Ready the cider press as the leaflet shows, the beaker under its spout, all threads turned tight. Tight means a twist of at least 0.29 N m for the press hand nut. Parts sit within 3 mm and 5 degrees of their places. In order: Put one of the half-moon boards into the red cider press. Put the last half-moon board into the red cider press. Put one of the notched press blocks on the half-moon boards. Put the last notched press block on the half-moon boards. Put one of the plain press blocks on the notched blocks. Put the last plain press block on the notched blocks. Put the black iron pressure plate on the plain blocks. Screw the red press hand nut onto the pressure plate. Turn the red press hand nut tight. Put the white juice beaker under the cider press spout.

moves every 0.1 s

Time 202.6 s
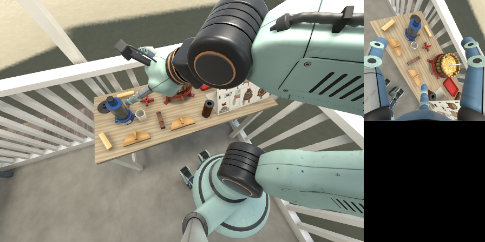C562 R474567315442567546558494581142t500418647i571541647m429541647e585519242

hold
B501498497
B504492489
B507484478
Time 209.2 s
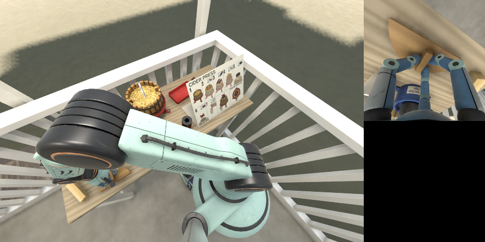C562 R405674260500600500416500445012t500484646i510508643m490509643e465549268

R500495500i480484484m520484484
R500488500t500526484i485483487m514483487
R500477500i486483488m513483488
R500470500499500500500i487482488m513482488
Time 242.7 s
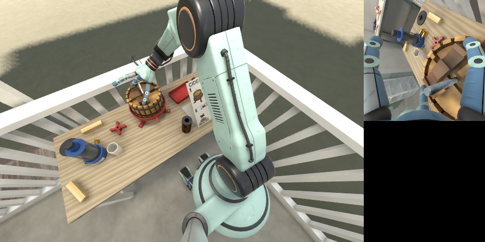C562 R435619355430556455545583533142t500412644i573543646m426541646e510535319

R513474508t500503501
R518472511t500503501
R518476512t500503501
R514483509
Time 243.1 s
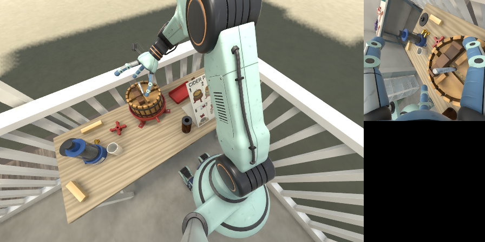C562 R442608359430556455545583533142t500415645i573542646m428542646e515531318

R508490506
hold
hold
R500500500
hold
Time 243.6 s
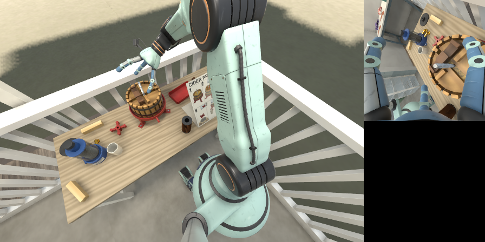C562 R444605360431556455545583533142t500416646i573542646m428542646e516530317

R503502502503498500500t500496497i503502497m496502497
R508506505508494499500
R516511510515486498500t500496498i503502498
R526517515523478497500
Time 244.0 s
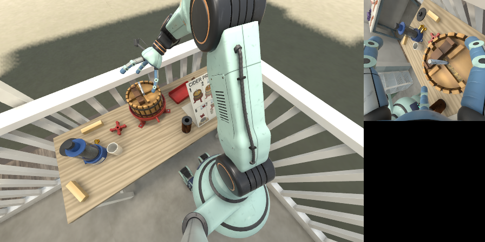C562 R448608363436562455542577548142t500413643i575543643m425543644e516531318

R532521520528472495500
R535522522530469494500
R535523524529467493500
R535522525527465491500
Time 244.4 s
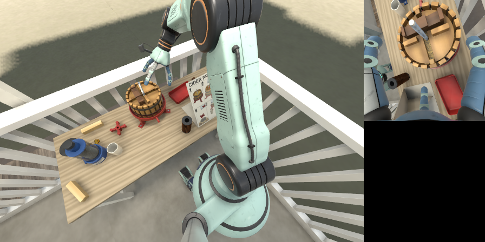C562 R461617371458582462520550585142t500412643i576544643m424544643e516533320

R536522527525463490500
R535522527522462490500
R535522527520461488500
R534521528517460487500
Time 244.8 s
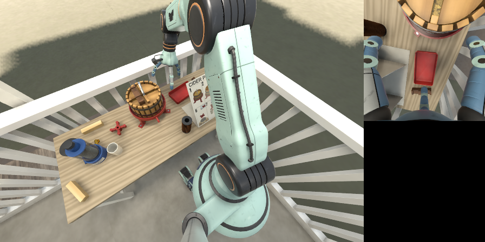C562 R480628385491598481466515593142t500412643i576544643m424544643e515535322

R535522529514459486500
R535522529511458484500
R535522529508457483500
R535521528506458483500
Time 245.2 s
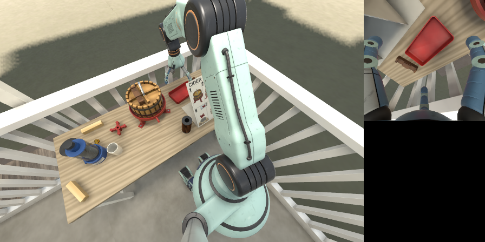C562 R496638398519598501419515557142t500412643i576544643m424544643e513539325

R536521529504457482500
R536520529502457481500
R536520530500456480500
R536520530499456480500
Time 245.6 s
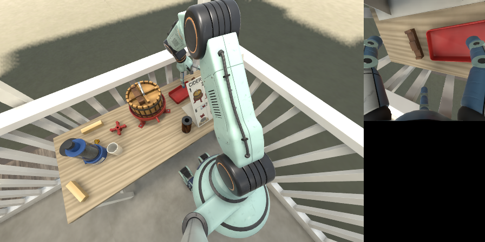C562 R513646412538590522408539499142t500412643i576544643m424544643e514543329

R535520530498458481500
R533519528497460482500
R526516522497467485500
R518511515498477489500
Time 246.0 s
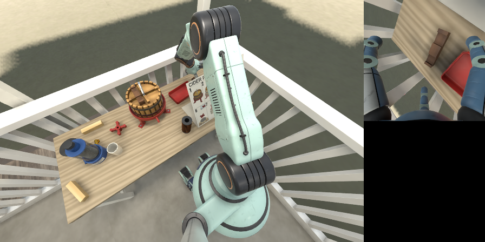C562 R527653425542581542437559449142t500412643i576544643m424544643e517547334

R510507508499486494500
R503503503500494498500
R501501501
hold
